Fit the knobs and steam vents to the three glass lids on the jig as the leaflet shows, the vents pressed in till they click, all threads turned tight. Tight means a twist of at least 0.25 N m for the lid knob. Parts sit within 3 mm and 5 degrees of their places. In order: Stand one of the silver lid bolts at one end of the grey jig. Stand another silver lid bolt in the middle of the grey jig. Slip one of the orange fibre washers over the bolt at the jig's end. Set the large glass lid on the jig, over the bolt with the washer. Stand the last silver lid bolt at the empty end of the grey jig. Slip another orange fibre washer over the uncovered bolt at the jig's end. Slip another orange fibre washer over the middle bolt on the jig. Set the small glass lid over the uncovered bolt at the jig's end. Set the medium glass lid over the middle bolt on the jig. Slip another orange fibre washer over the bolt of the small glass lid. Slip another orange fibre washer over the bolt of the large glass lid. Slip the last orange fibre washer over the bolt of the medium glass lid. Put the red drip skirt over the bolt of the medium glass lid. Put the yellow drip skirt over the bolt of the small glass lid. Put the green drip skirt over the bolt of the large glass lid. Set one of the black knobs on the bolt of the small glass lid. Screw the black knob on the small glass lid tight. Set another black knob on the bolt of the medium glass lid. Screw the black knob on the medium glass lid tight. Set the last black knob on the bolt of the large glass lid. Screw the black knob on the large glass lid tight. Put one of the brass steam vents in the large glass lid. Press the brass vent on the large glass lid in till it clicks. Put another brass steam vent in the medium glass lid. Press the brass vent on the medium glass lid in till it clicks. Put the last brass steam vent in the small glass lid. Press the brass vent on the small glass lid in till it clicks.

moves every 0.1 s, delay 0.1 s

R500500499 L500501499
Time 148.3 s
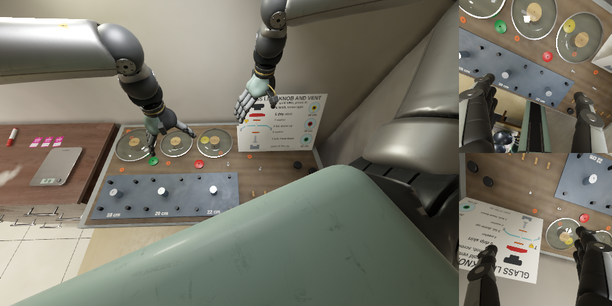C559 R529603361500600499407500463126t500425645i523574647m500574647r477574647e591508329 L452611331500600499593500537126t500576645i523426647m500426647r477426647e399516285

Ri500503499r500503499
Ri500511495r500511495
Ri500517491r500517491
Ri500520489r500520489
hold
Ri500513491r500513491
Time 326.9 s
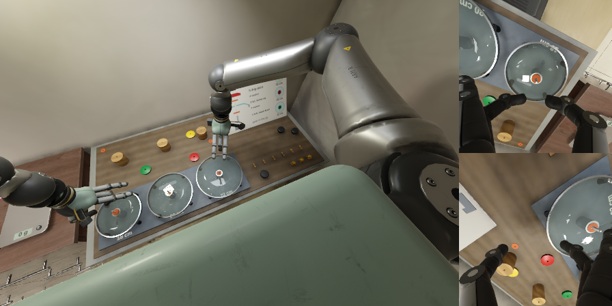C559 R492647360497600499490499401085t500445645i523603629m500547646r477603629e560546349 L387643281500600500425500433027t500524629i523400632m500479630r477398629e358549219

R470514535501503499500t500509498m500489486
R474520531501502499500t500509496m500490490
R483530521501501499500t500509493m500490494
R492538510t500509490m500492498
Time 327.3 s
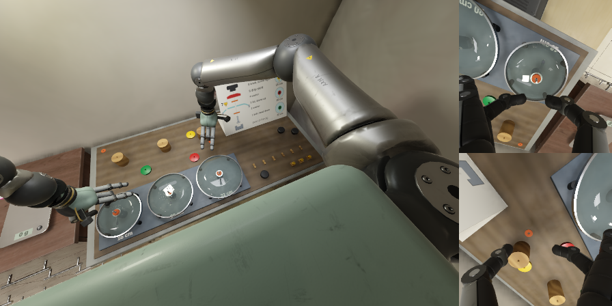C559 R479654375499600499486499401060t500454644i523603629m500532633r477603629e540551348 L388643281500600500425500434027t500524629i523400632m500479630r477398629e358549219

R499540504t500509487m500497499
R501536502t500510490m500497500
R501526500t500509493m500498500
R501515500t500507497
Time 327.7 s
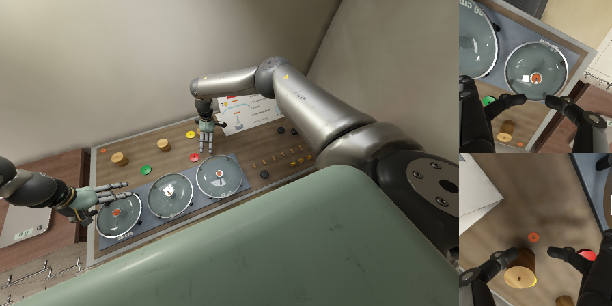C559 R476670378500600499486499401042t500466631i523603629m500525631r477603629e531562344 L388643281500600500425500434027t500524629i523400632m500479630r477398629e358549219

R501507500t500504501m500499500
Rt500498503i500498502m500496499r500499501
Rt500503501i500499500m500499500r500501500
hold
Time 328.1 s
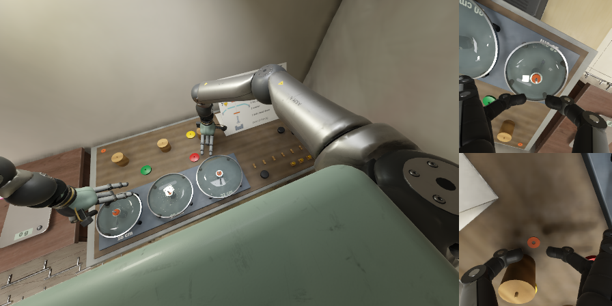C559 R476674378500600500486500401034t500472629i523603629m500523631r477603629e530564344 L388643281500600500425500434027t500524629i523400632m500479630r477398629e358549219

Ri500501499
Rm500501500
Ri500501500m500501500
hold
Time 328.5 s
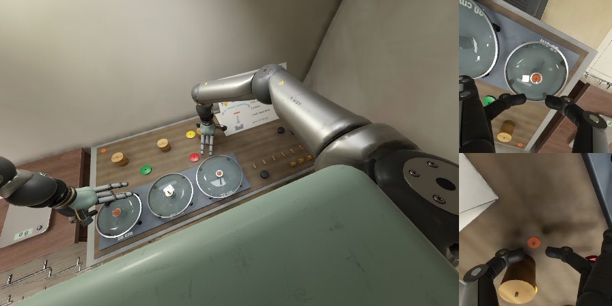C559 R476674378500600500486500401031t500474629i523603628m500523630r477602630e531564344 L388643281500600500425500434027t500524629i523400632m500479630r477398629e358549219

hold
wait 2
R502501499
hold
hold
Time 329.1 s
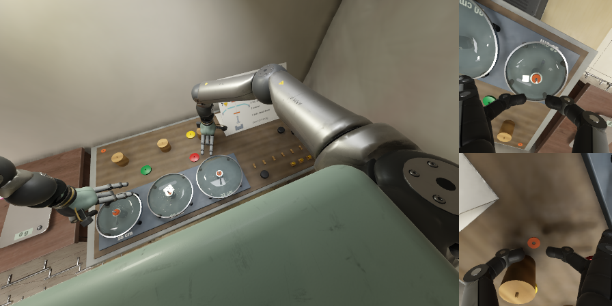C559 R476674378500600500486500401031t500475629i523603629m500523631r477602630e531564344 L388643281500600500425500434027t500524629i523400632m500479630r477398629e358549219

hold
R501504500
R501508500
R500511500
R500512500
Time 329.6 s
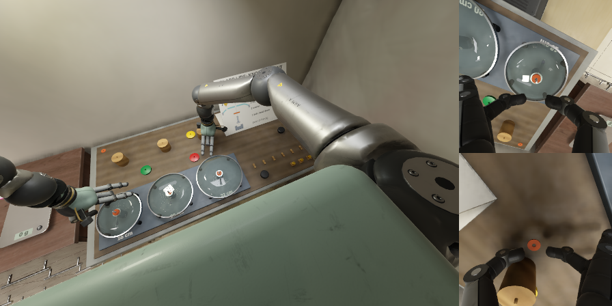C559 R476676378500600500486500401031t500475629i523603629m500523631r477602630e530566343 L388643281500600500425500434027t500524629i523400632m500479630r477398629e358549219

R501510499
R501506499
hold
R501501499
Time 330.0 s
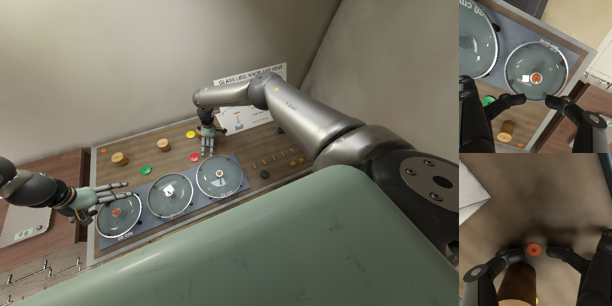C559 R476679379500600500486500401031t500475629i523603629m500523631r477602630e528568342 L388643281500600500425500434027t500524629i523400632m500479630r477398629e358549219

hold
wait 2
R501501500
R501502500
R500503499
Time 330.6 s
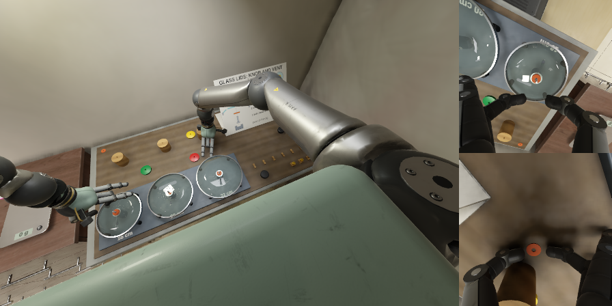C559 R476680379500600500486500401031t500475629i523603629m500523631r477602630e528568342 L388643281500600500425500434027t500524629i523400632m500479630r477398629e358549219

R500503499
R501502499
hold
hold
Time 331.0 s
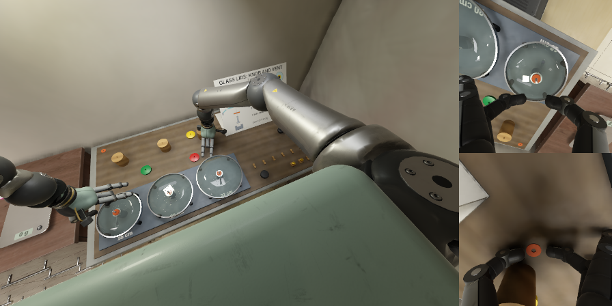C559 R476680379500600500486500401031t500475629i523603629m500523630r477602630e528569342 L388643281500600500425500434027t500524629i523400632m500479630r477398629e358549219

hold
Rt500503500m500497500r500501499
Rt500505500m500495500
hold
Rm500496500
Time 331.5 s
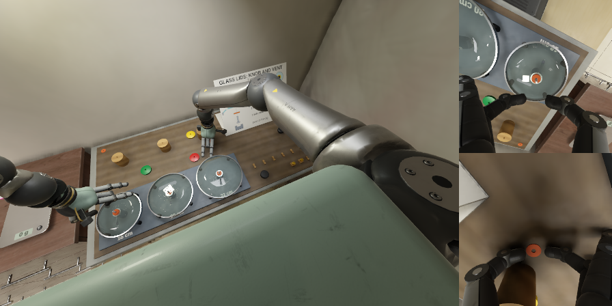C559 R476680379500600500486500401025t500477629i523603629m500520630r477602630e528569342 L388643281500600500425500434027t500524629i523400632m500479630r477398629e358549219

Rt500503500m500496500
Rm500496500
Rt500503500m500496500
Rt500504500m500496500
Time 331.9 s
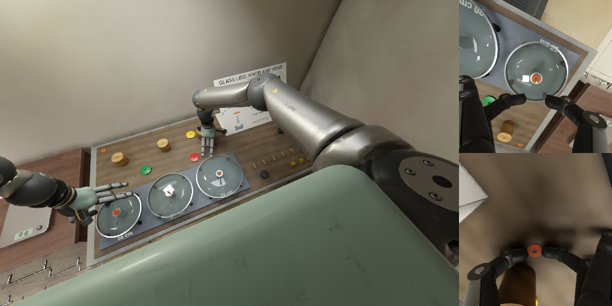C559 R476680378500600500486500401018t500480629i523603629m500516630r477602630e528569342 L388643281500600500425500434027t500524629i523400632m500479630r477398629e358549219

Rt500499500m500499500r500501499
Rt500501499i500499501m500496498r500499500
Rt500503497i500495504m500493496r500497503
Rt500504497i500492506m500492496r500494505
Rt500506497i500493506m500492496r500492506
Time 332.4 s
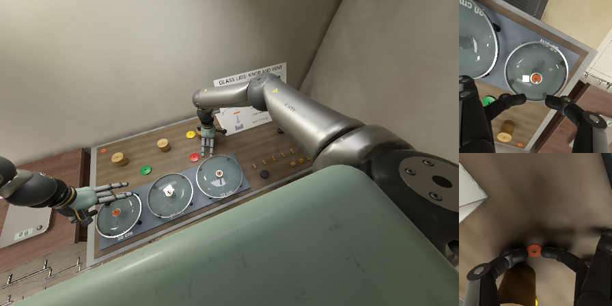C559 R476680378500600500486500401018t500480629i523601630m500515630r477600632e528569342 L388643281500600500425500434027t500524629i523400632m500479630r477398629e358549219

Rt500506498i500494505r500492506
Ri500494505
Ri500494505r500494505
Ri500493505r500494505
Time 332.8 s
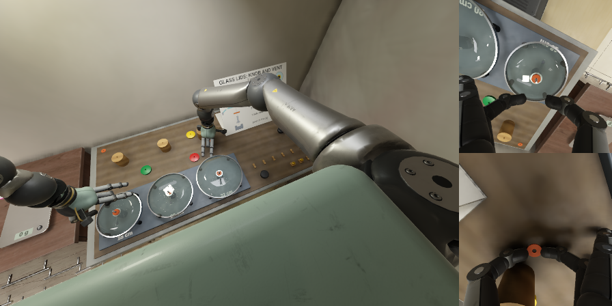C559 R476680378500600499486499401017t500480629i523598634m500515630r477597634e528569342 L387643281500600500425500434027t500524629i523400632m500479630r477398629e358549220

hold
Ri500492506r500493505
hold
hold
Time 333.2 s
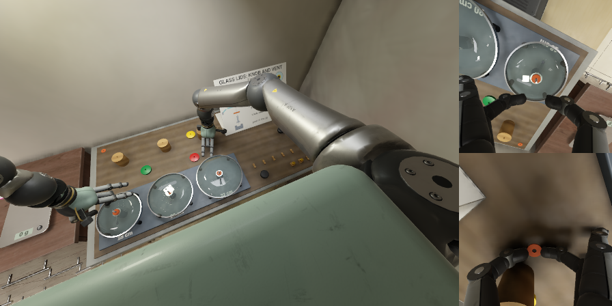C559 R476680378499600498486498401017t500480629i523594636m500515630r477595636e527569342 L387643281500600500425500434027t500524629i523400632m500479630r477398629e358549220

hold
hold
hold
hold
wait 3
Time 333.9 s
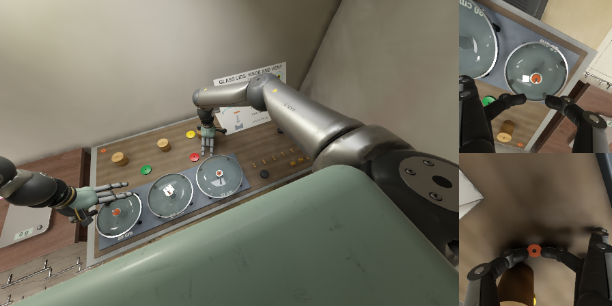C559 R476680378499600498486497401017t500480629i523594637m500515630r477593637e527569342 L387644281500600500425500434027t500524629i523400632m500479630r477398629e358549220

hold
hold
R502501501
R502496501
R503486501
